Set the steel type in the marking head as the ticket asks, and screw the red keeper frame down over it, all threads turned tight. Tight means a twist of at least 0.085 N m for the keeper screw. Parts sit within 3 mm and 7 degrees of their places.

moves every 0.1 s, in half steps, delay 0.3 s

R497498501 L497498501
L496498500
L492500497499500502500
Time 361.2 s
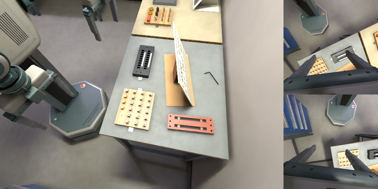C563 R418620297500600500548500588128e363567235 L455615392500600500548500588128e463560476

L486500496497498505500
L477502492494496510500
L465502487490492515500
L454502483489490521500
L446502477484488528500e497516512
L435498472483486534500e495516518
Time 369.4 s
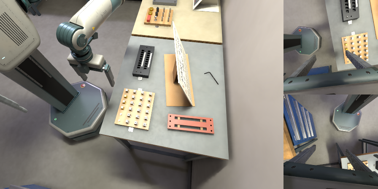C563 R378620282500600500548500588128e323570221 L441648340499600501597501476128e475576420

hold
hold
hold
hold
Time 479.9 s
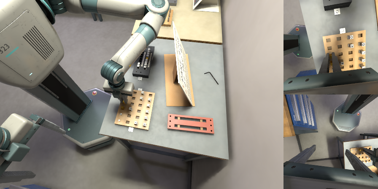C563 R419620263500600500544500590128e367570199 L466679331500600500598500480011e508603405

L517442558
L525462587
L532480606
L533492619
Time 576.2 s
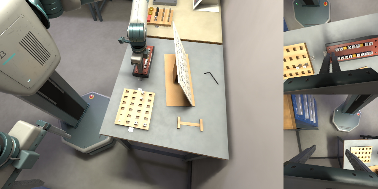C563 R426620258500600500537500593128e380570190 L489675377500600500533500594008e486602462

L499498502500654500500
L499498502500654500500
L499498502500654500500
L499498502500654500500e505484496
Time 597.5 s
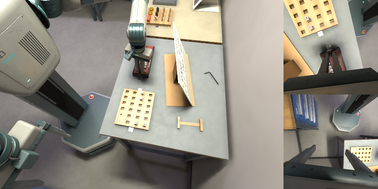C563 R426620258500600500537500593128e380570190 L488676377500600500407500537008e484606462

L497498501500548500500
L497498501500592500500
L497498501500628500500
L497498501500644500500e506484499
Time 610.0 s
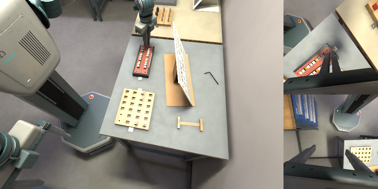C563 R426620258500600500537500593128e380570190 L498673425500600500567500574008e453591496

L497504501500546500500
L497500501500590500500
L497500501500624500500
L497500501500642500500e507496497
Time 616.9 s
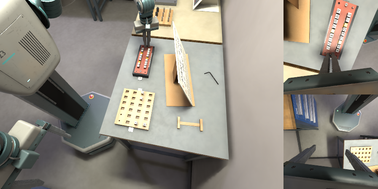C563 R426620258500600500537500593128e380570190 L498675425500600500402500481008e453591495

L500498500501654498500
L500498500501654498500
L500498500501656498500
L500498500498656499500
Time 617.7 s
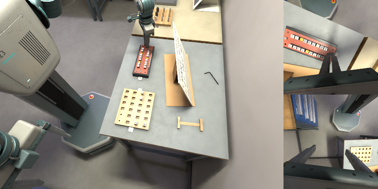C563 R426620258500600500537500593128e380570190 L498675425500600500478500598008e453592495

L501498498501656498500
L501498498501656498500
L501498498498654499500
L499498497498654499500
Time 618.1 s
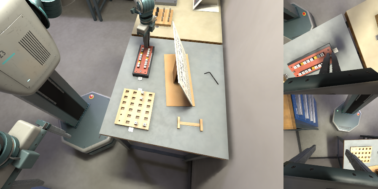C563 R426620258500600500537500593128e380570190 L498675425500600500557500582008e453591496

L499498497498654499500
L499498497498654499500
L498498499498654499500
L498498499498656499500
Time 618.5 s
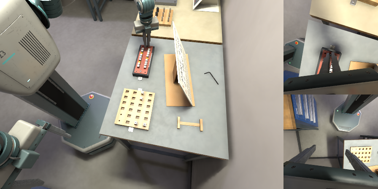C563 R426620258500600500537500593128e380570190 L498675425499600500599501512008e453591495

L498498499498656499500
L498498499499656497500
L498498499499654497500
L498498499500654500500e506496499
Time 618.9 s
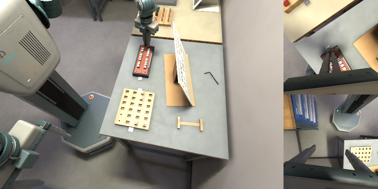C563 R426620258500600500537500593128e380570190 L498675425499600500576500435008e453591495

L498498499500654500500
L498498499500654500500
L498498499500646500500
L498498499500608500500
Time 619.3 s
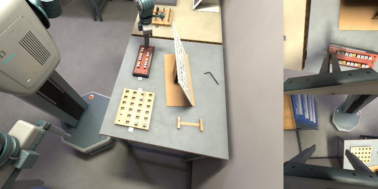C563 R426620258500600500537500593128e380570190 L498675425500600500503500400008e453591495

L498498499500564500500
hold
hold
hold
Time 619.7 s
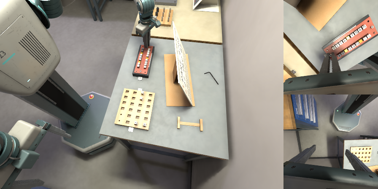C563 R426620258500600500537500593128e380570190 L498675425500600500432500426008e453591495

hold
L497498501500500500510
L497498501500500500505
L497498501500492500500
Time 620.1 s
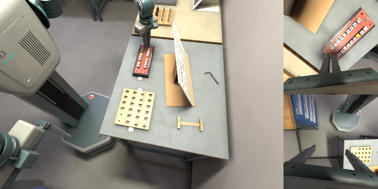C563 R426620258500600500537500593128e380570190 L498675425500600500424500435008e453591495

L497498501500454500500
L498498499500410500500
L498498499500376500500
L498498499500358500500
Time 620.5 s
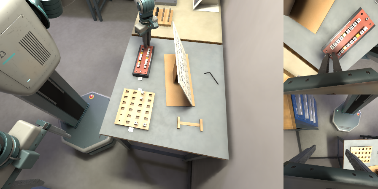C563 R426620258500600500537500593128e380570190 L498675425500600500424500435013e453591495

L497498501500352500500
L498498499500348500500
L497498501500348500500
L497498501500348500500e504498498
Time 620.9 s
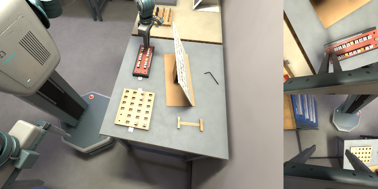C563 R426620258500600500537500593128e380570190 L498675425500600500469500405013e453591495

L500496500500348500500
L500496500500348500500
L498498499500348500500
L498498499502348501500
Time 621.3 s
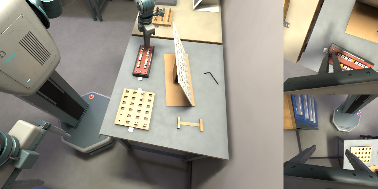C563 R426620258500600500537500593128e380570190 L498675425500600500548500413013e453591496

L497498501502348501500
L497498501500348500500
L497498501500348500500
L497498501500348500500
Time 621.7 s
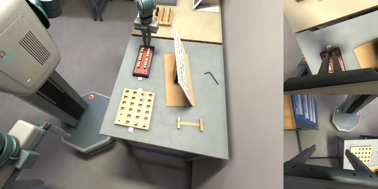C563 R426620258500600500537500593128e380570190 L498675425500600500597500476013e453591496

L497498501500348500500e504500498
L498498499500348500500
L498498499500348500500
L497500498500348500500
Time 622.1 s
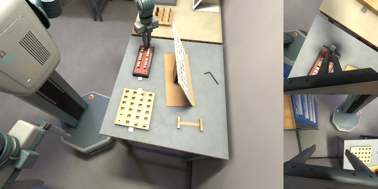C563 R426620258500600500537500593128e380570190 L498675425500600500584500554013e453592496

L498498499500348500500
L498498499500348500500
L498498499500348500500
L497498501500348500500e506494499
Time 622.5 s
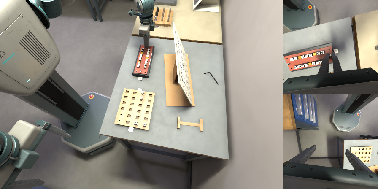C563 R426620258500600500537500593128e380570190 L498675425500600500518500598013e453591495

L497498501500348500500
L498496499500348500500
L498498499500348500500
L498498499498354499500
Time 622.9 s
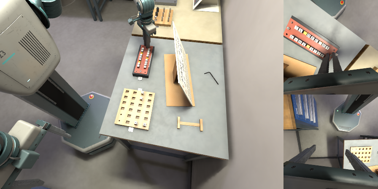C563 R426620258500600500537500593128e380570190 L498675425500600500440500580013e453592495

L497498501498392499500
L497498501
L497498501500474500500
L498498499500492500486
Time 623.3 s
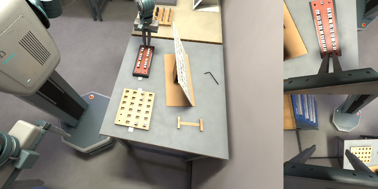C563 R426620258500600500537500593128e380570190 L498675425500600500401500511013e453591495

hold
hold
hold
L500498500500506500500
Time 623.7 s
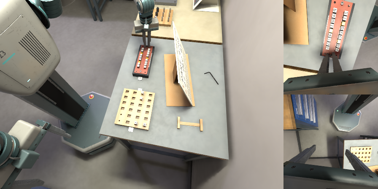C563 R426620258500600500537500593128e380570190 L498675425500600500401500484011e453591495

L500498500500544500500
L500498500500588500500
L500498500501626498500
L500498500501642498500
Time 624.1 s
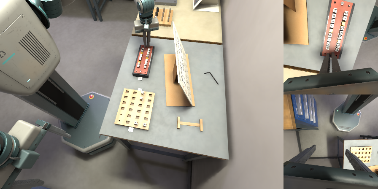C563 R426620258500600500537500593128e380570190 L498675425500600500401500485008e453591495

L500498500501650498500
L500498500500652500500
L500498500500652500500
L500498500500652500500
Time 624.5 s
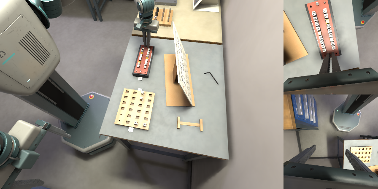C563 R426620258500600500537500593128e380570190 L498675425500600500407500538008e453591495

L500498500498652499500
L500498500498654499500
L500498500498654499500e503496499
L500498500499654497500
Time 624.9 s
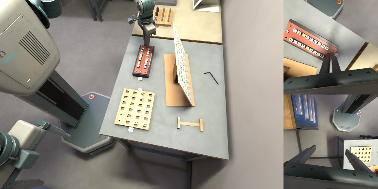C563 R426620258500600500537500593128e380570190 L498675425499600500464500593008e453592495

L500498500499652497500
L500498500499652497500
L500498500501652498500
L500498500501652498500
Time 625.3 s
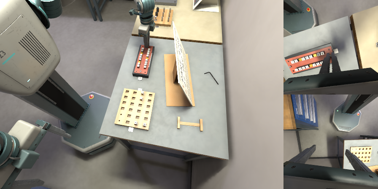C563 R426620258500600500537500593128e380570190 L498675425499600500544501590008e453591495

L498498499501652498500
L498498499500652500500
L498498499500652500500
L498498499498652499500e504496498
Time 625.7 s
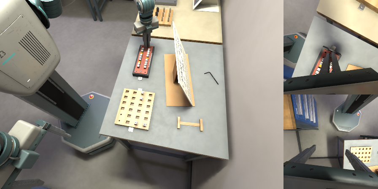C563 R426620258500600500537500593128e380570190 L498675425500600500596500529008e453591495

L498498499498652499500
L498498499498650499500
L498498499498650499500
L498498499500652500500
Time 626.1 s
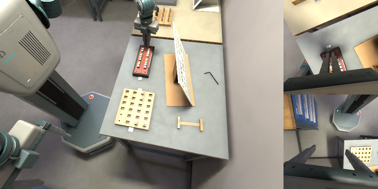C563 R426620258500600500537500593128e380570190 L498675425500600500587501450008e453592495

L498498499500652500500
L498498499500652500500
L498498499498652499500
L498498499498644499500
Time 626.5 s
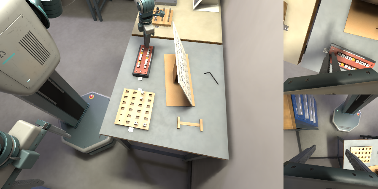C563 R426620258500600500537500593128e380570190 L498675425500600500524500403008e453591495

L498498499498606499500
L498498499500562500500
hold
hold
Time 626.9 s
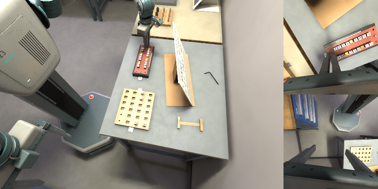C563 R426620258500600500537500593128e380570190 L498675425500600500446500416008e453591495

hold
hold
L498498499500500500510
L498498499500500500505
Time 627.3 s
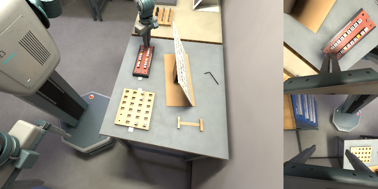C563 R426620258500600500537500593128e380570190 L498675425500600500425500433008e453591495

L500498500500492500500
L499498502500454500500
L497498501500410500500e502496501
L497498501500376500500
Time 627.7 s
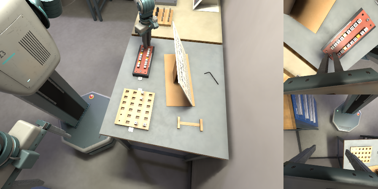C563 R426620258500600500537500593128e380570190 L498675425500600500425500434014e453591495

L498498499501358498500
L498498499501352498500
L498498499500350500500
L497498501500348500500
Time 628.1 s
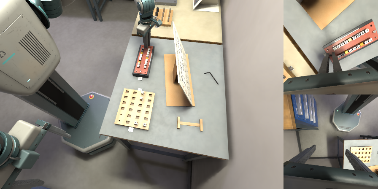C563 R426620258500600500537500593128e380570190 L498675425499600500454500411013e453591495

L497498501500348500500
L497498501500348500500
L498498499500348500500
L498498499500348500500e506494499
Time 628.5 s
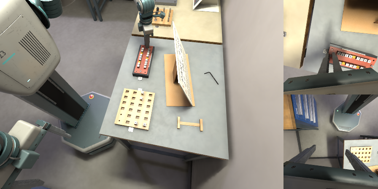C563 R426620258500600500537500593128e380570190 L498675425500600500531500405013e453591495

L497498501500348500500
L498498499500348500500
L498498499500348500500
L498498499500348500500
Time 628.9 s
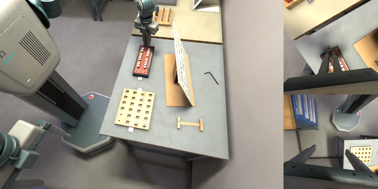C563 R426620258500600500537500593128e380570190 L498675425500600500591500458013e453591495

L497498501500348500500
L497498501500348500500
L497498501500348500500
L498496499500348500500
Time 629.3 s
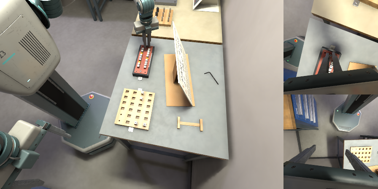C563 R426620258500600500537500593128e380570190 L498675425500600500593500538013e453591495

L498498499499348502500
L498498499499348502500
L498498499500348500500
L497498501500348500500
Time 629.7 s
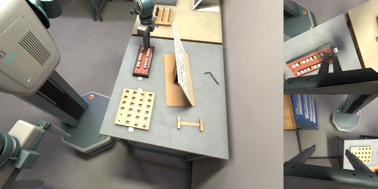C563 R426620258500600500537500593128e380570190 L498675425500600500536500593013e453591495

L497498501500348500500
L497498501500348500500e503498499
L497498501500348500500
L498498499500348500500
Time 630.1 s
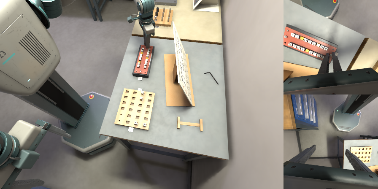C563 R426620258500600500537500593128e380570190 L498675425500600500456500590013e453592495

L498498499500354500500
L498498499500392500500
hold
hold
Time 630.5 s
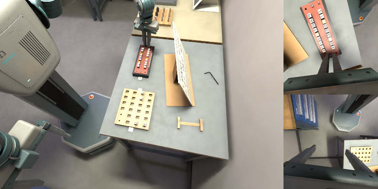C563 R426620258500600500537500593128e380570190 L498675425500600500404500529013e453592495

L498498499500490500487
hold
hold
hold
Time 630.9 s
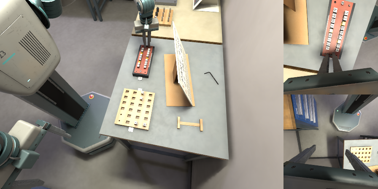C563 R426620258500600500537500593128e380570190 L498675425500600500401500483013e453592495

L500498500500508500500
L500498500500546500500
L500498500500590500500
L500498500498626499500
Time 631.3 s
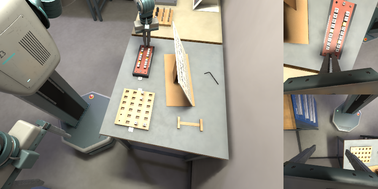C563 R426620258500600500537500593128e380570190 L498675425500600500402500482008e453592495

L500498500498642499500
L500498500499650497500
L500498500499652497500e504496498
L500498500499652497500
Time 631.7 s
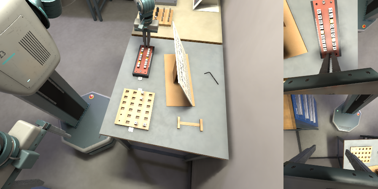C563 R426620258500600500537500593128e380570190 L498675425499600500404499527008e453592495

L500498500501652498500
L500498500500652500500
L500498500500652500500
L500498500500652500500
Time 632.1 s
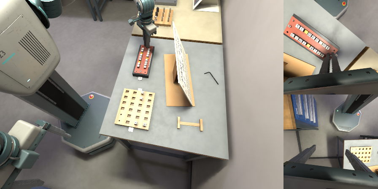C563 R426620258500600500537500593128e380570190 L498675425500600500453500588008e453592495

L500498500499652497500
L500498500499654497500
L500498500498654499500
L500498500500654500500
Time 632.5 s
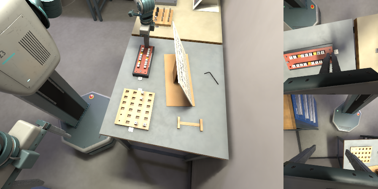C563 R426620258500600500537500593128e380570190 L498675425499600500532500595008e453592495

L500498500500652500500e504494500
L498498499499652497500
L498498499498650499500
L498498499498652499500
